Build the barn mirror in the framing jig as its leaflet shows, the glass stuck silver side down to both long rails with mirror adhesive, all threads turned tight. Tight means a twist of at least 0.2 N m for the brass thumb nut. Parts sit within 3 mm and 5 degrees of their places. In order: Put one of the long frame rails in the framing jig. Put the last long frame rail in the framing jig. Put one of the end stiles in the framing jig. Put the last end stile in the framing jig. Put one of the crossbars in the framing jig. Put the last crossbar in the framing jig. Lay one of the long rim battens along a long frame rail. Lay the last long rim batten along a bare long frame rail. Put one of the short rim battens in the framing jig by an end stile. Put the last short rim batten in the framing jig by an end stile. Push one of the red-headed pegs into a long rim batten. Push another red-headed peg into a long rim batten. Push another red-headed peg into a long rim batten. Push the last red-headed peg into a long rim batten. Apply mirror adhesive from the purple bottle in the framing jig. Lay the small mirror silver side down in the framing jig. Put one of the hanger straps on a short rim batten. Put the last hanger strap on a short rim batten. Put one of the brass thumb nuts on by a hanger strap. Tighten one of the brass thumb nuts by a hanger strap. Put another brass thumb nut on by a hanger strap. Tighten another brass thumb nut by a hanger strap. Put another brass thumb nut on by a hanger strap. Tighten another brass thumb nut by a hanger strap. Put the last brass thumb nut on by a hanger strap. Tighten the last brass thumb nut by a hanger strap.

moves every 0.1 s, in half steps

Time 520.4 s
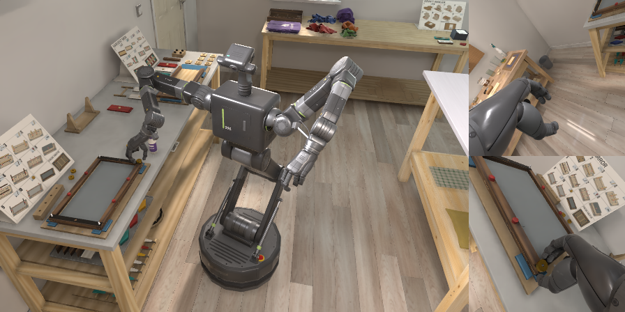C539 R387770575500600500407500462032t515523624i524570625m507571626r490541562l478539556e391707659 L555717476500600500576500565046t515484624i524423625m506423625r490460566l478461560e609646554

R501502494502462501500r500500502l500500502e535644549
R497502501502464501500r500500502
R498498499502464501500l501500501e531558528
R500500500502458501500r500499501l501500501
R501500498500438500500r500499501
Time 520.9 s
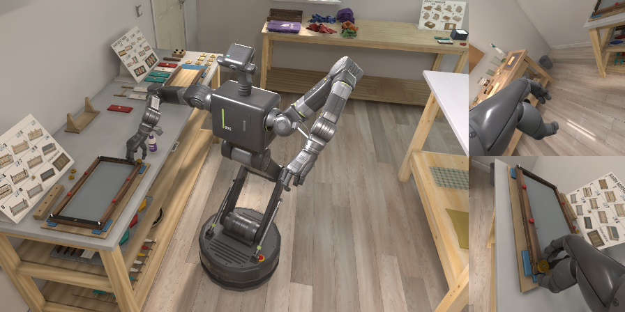C539 R387770574499600501426500432032t515523624i524570625m507571626r490541565l479539559e400731669 L555717475500600500576500565046t515484624i524423625m506423625r490460566l478461560e609646554

R500502500500418500500e537534530
R497500501501408503500e517488525
R496498498501404503500e496460514
R497498497500404500500
R500500496500402500500
